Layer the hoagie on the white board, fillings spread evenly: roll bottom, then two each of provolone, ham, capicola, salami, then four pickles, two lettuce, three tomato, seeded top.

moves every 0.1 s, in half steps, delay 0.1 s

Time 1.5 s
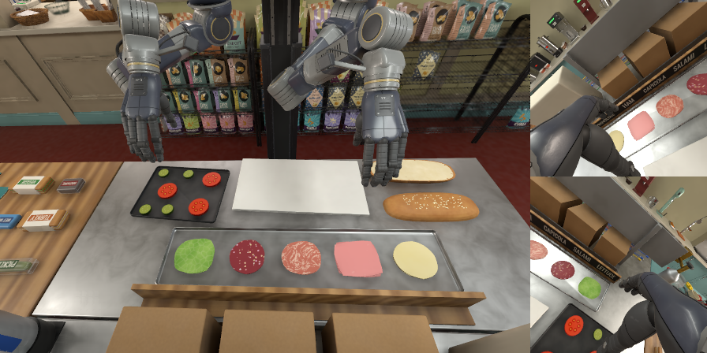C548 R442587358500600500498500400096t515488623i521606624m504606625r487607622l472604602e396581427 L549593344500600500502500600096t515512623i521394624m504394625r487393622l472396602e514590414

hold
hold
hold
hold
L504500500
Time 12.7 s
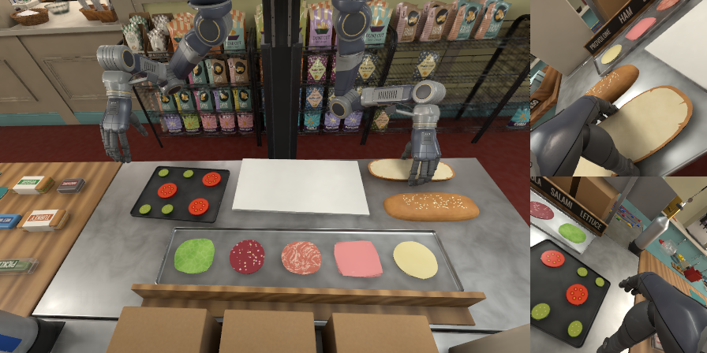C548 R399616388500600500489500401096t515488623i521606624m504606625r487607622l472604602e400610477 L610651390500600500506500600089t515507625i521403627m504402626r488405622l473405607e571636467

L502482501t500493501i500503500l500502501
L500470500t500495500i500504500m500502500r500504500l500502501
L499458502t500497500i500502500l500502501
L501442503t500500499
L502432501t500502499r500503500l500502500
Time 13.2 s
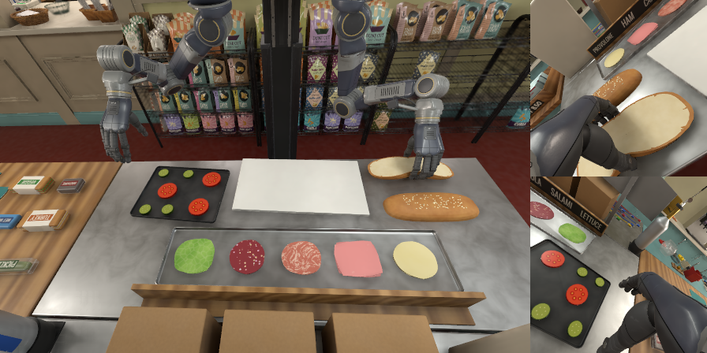C548 R399616388500600500489500401096t515488623i521606624m504606625r487607622l472604602e400610477 L610645390500600500506500600071t515496626i521411626m504409625r487411622l472410609e576635466

L502432501t500502499
L501442503t500502499m500501500r500503500l500502500
L499466502
L500488500r500502500l500501500
Lm500501500r500502500l500502500
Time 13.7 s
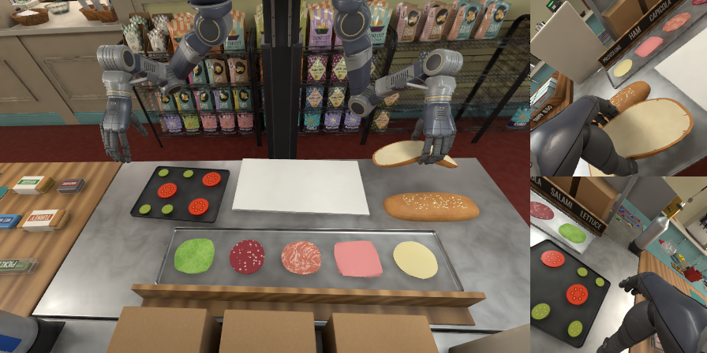C548 R399616388500600500489500401096t515488623i521606624m504606625r487607622l472604602e400610477 L610629390500600500506500600075t515501624i521411626m504410625r487414622l472413609e589632463

L501500503
hold
hold
hold
L480486498t499500500
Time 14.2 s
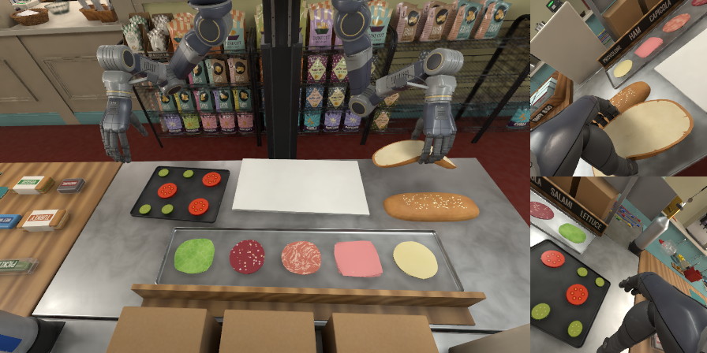C548 R399616388500600500489500401096t515488623i521606624m504606625r487607622l472604602e400610477 L610629390500600500506500600075t515501624i521411626m504411625r487415622l472415609e589632463

L456476496
L431478492e494502494
L410488492e482506494
L399494490t500499500e474510492
L396498488499500502500e474508489
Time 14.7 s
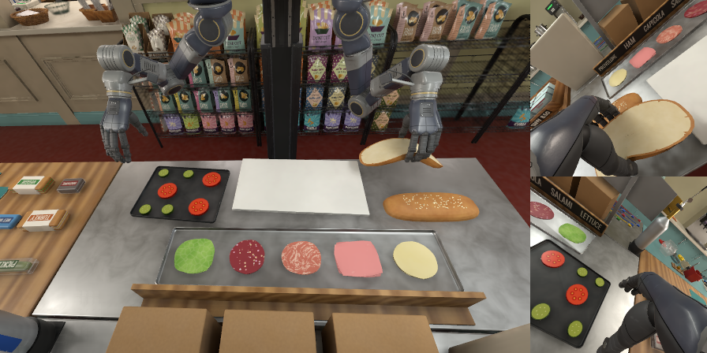C548 R399616388500600500489500401096t515488623i521606624m504606625r487607622l472604602e400610477 L593625388500600500506500600076t515502624i521411626m504411625r487415622l472415609e585633461

L396498488e479506488
L396500488e487502483
L396500488
L396498488
L396498488
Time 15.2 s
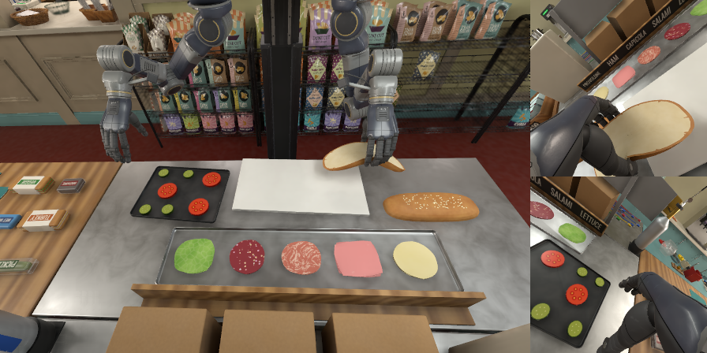C548 R399616388500600500489500401096t515488623i521606624m504606625r487607622l472604602e400610477 L566625384500600500506500600076t515502624i521411626m504411625r487415622l472415609e582633458

L397500487
L397500487
L398500489e498478423
L399510490e486480432
L407526490e476488454
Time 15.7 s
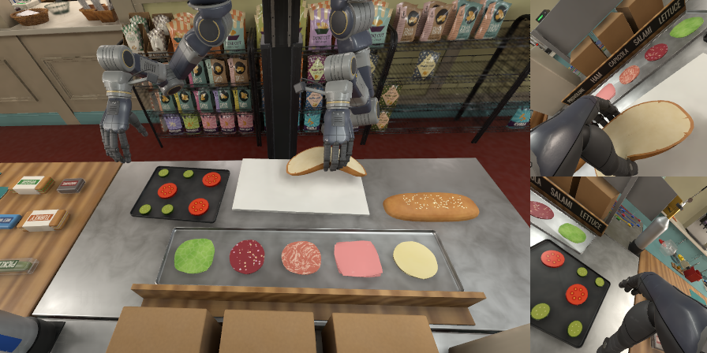C548 R399616388500600500489500401096t515488623i521606624m504606625r487607622l472604602e400610477 L538625381500600500506500600075t515502624i521411626m504411625r487415622l472415609e583629440

L431554492
L458576497
L478576501r500501500
L492562502
L500542500
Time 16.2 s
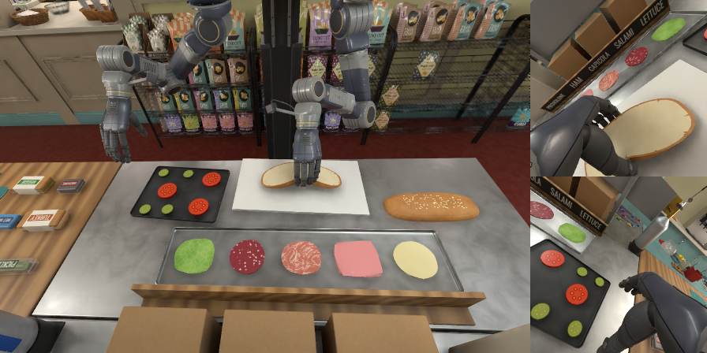C548 R399616388500600500489500401096t515488623i521606624m504606625r487607622l472604602e400610477 L521641379500600500506500600075t515502624i521411626m504411625r487415622l472414609e578631442

L502526501
L502512501
hold
hold
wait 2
L503500502e505498496
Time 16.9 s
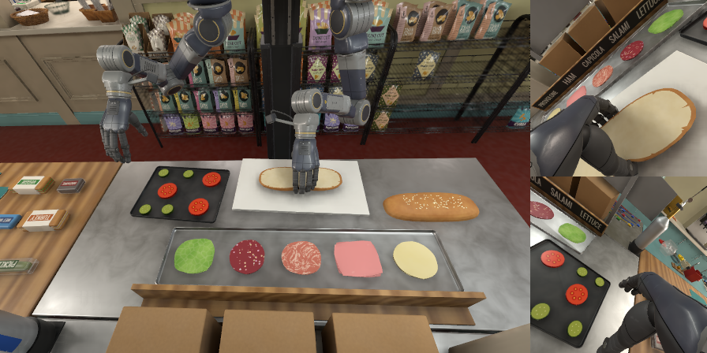C548 R399616388500600500489500401096t515488623i521606624m504606625r487607622l472604602e400610477 L520647378500600500506500600076t515502624i521411626m504411625r487415622l472414609e576634449

hold
L504500500
hold
L503500502500498500500
hold
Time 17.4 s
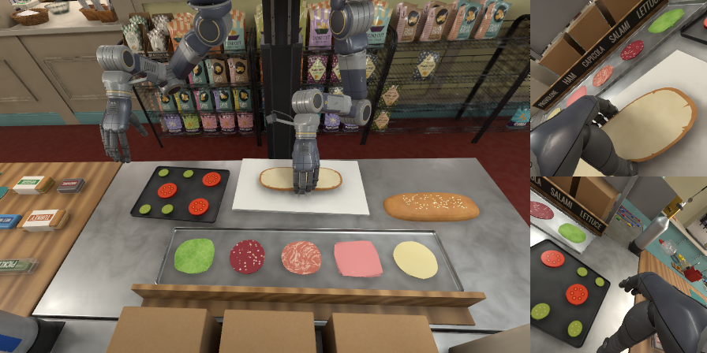C548 R399616388500600500489500401096t515488623i521606624m504606625r487607622l472604602e400610477 L521647378500600500506500600076t515502624i521411626m504411625r487415622l472414609e577633449

Lt500501500i500498499m500498500r500499500l500497499
Lt500507498i500489498m500489499r500488500l500488496
Lt500514496i500480496m500480498r500480498l500480492
Lt500515495i500479495m500480497r500476496l501484493
Li500487496m500486497r500482496l500489494
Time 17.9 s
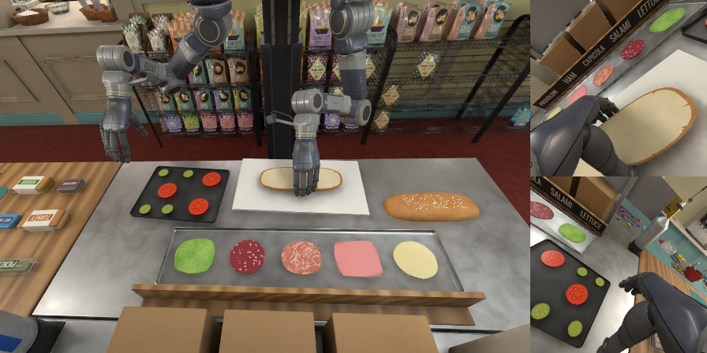C548 R399616388500600500489500401096t515488623i521606624m504606625r487607622l472604602e400610477 L521648378500600500505500600096t515512622i521396623m504396624r487400621l472399604e577633449

Ll499493495
L501492503
L501478503l500497498
L502462501
L502446501
